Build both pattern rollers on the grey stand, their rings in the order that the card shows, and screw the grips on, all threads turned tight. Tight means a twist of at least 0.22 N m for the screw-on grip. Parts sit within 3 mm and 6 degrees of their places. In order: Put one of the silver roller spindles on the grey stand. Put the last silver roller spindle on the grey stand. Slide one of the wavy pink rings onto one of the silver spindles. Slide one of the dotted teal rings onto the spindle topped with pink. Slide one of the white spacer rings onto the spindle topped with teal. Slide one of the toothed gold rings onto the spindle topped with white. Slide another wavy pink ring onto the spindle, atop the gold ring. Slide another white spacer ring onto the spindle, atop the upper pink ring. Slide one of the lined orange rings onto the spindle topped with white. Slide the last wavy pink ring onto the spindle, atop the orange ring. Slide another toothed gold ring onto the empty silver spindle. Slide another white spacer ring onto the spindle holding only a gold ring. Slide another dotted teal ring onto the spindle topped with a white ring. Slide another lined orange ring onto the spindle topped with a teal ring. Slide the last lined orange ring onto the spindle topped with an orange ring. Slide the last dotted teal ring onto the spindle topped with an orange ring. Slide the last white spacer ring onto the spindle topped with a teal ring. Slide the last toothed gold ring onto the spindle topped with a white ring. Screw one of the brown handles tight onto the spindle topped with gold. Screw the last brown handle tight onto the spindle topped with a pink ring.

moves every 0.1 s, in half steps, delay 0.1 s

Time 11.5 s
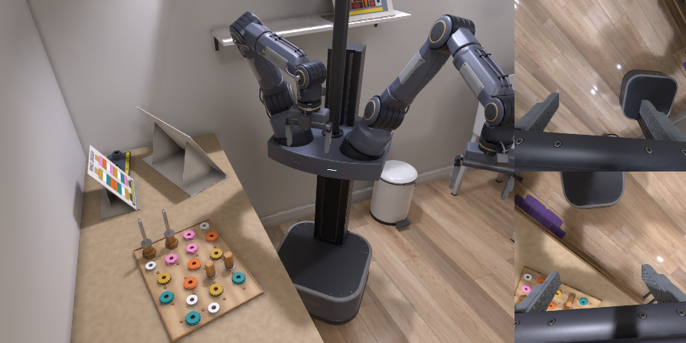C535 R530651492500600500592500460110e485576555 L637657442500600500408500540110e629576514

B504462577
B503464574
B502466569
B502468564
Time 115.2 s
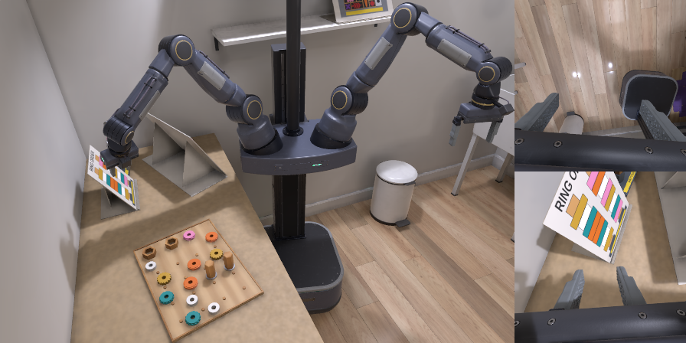C535 R370678508467587537574500567043e430585540 L659657500500600500400500491110e617576562

R550508402
R545516406
R545528408
R545542411
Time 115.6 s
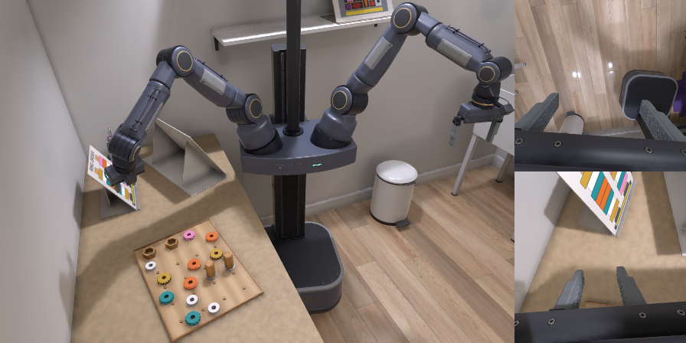C535 R380681487466587537574500567043e430591529 L659657500500600500400500491110e617576562

R542554418
R538564425e498566436
R537572427
R535576430
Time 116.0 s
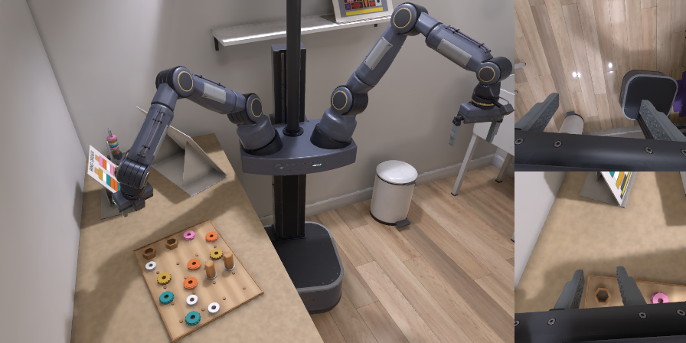C535 R388693470467587537574500567043e430602515 L659658500500600500400500491110e617576562

R534578432
R533580434
R529576441
R524570451
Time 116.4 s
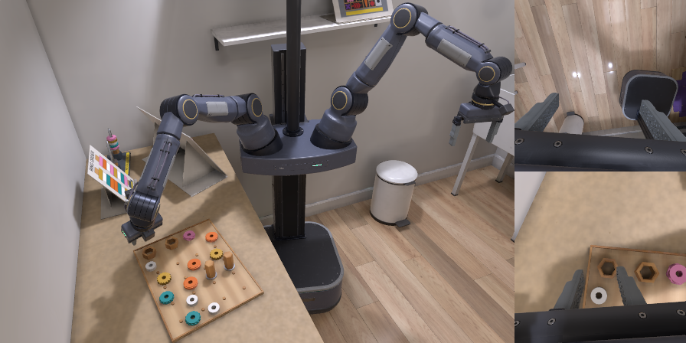C535 R396709455467587538574499567043e433619501 L659657500500600500400500491110e617576562

R517552468500502500500
R508534484
R503516495497500501500
hold
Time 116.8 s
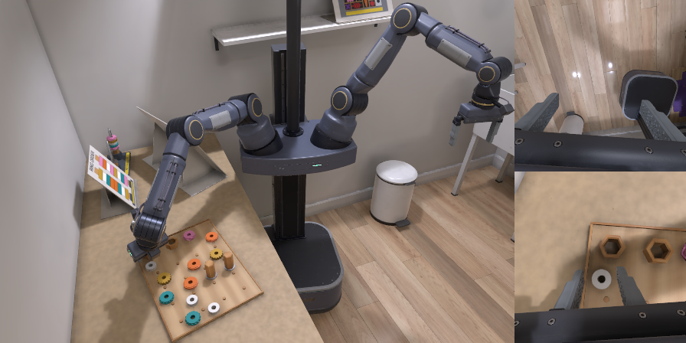C535 R399720449467586538575499566043e436633494 L659657500500600500400500491110e617576562

hold
hold
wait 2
R500498504
hold
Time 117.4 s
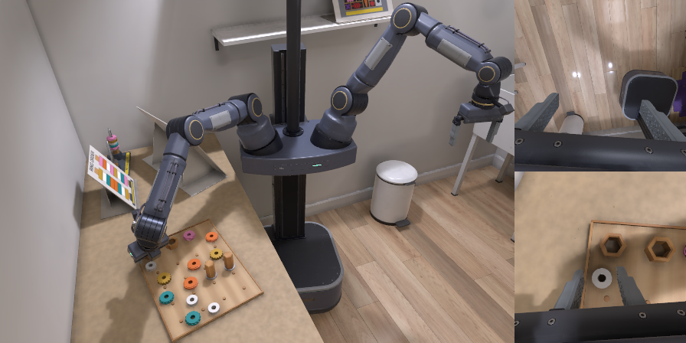C535 R399720449467587537575500566043e436633494 L659657500500600500400500491110e617576562

hold
hold
R499508502
R499518502
R501532503
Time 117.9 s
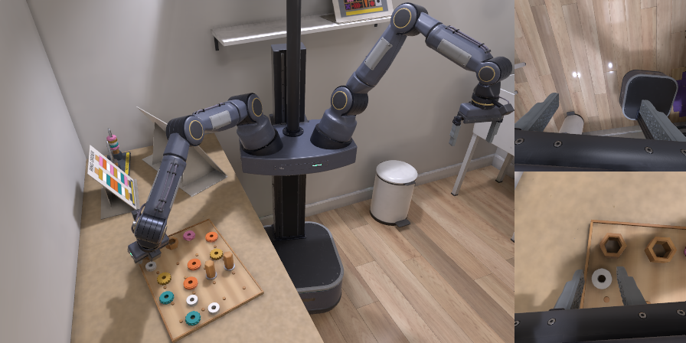C535 R398721449467587537575500566043e436633494 L659657500500600500400500491110e617576562

R501540503
R499534502
R499522502500500500460
R501510503500500500460
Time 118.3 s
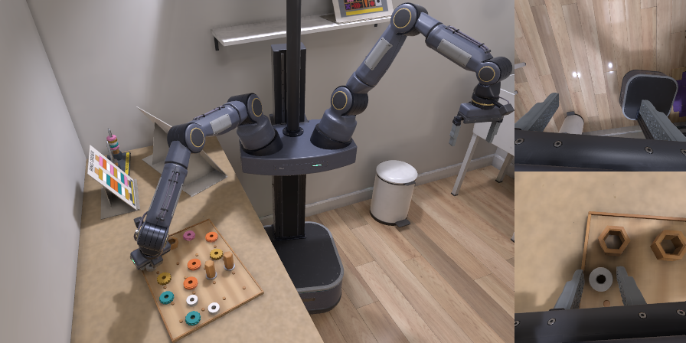C535 R398728449467587537575500566043e436638493 L659657500500600500400500491110e617576562

R501504503500500500460
hold
R500498500500500500490
R500498500500500500490
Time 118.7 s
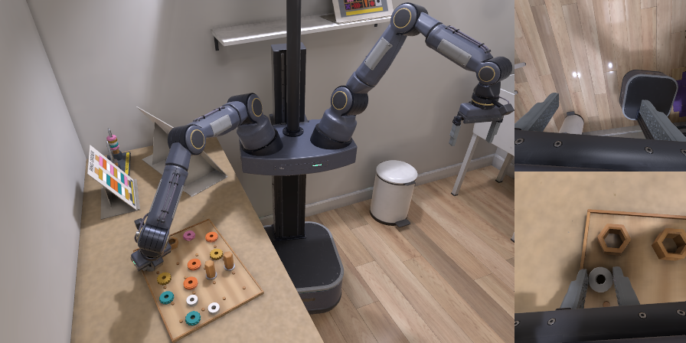C535 R398729449467587538575500566033e436640493 L659657500500600500400500491110e617576562

R501498503500500500490
hold
hold
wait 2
R500486500
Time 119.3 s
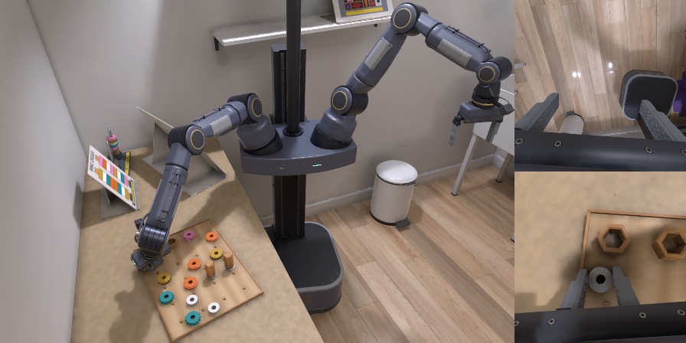C535 R399729449467586538575500566033e437640493 L659657500500600500400500491110e617576562

R498472504
R494458515
R487450529
R476444553
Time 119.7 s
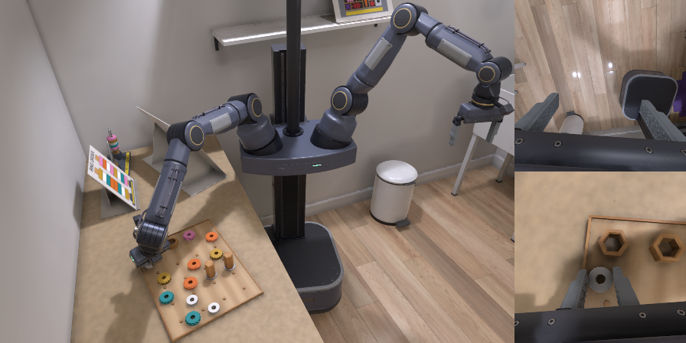C535 R398725450467586538575500566033e436635494 L659657500500600500400500491110e617576562

R465442574
R459442585e465418561
R457442588500500500500
R459446589
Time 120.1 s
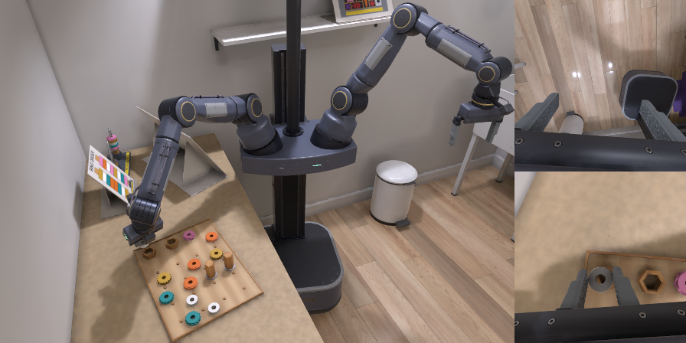C535 R391713464467587537575500566033e430618504 L659657500500600500400500491110e617576562

R458452591
R455456594
R454460595
R455466596
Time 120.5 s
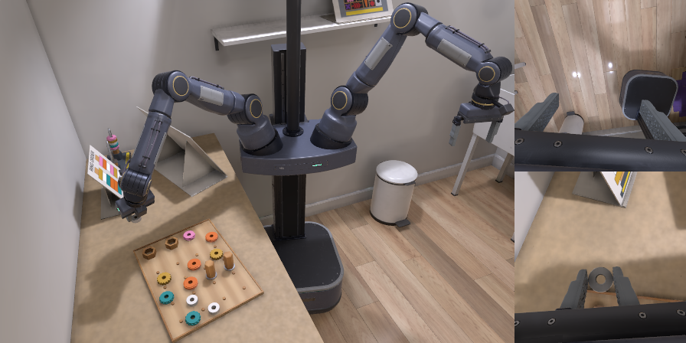C535 R382703482466587537575500567033e426604518 L659657500500600500400500491110e617576562

R455470596
R453474600500498500500
R453476597
R453478597
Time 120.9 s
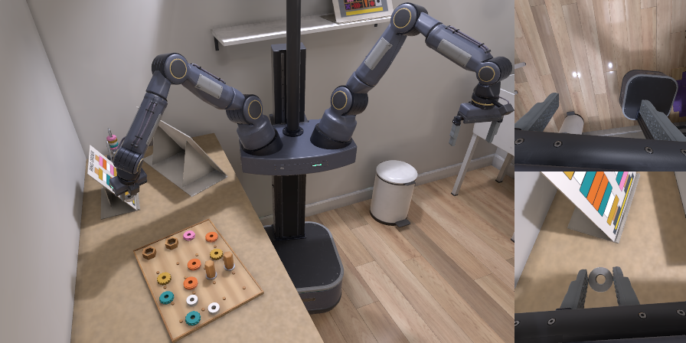C535 R373697502466587537574500567033e425594530 L659657500500600500400500491110e617576562

R454478598
R453478600
R453478600
R454478598
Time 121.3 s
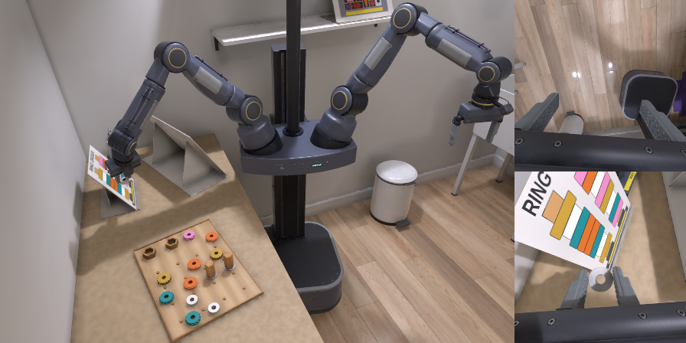C535 R363692523466587537574500567033e425589541 L659657500500600500400500491110e617576562

R453478600
R453478600e495490543
R452478599
R453478597
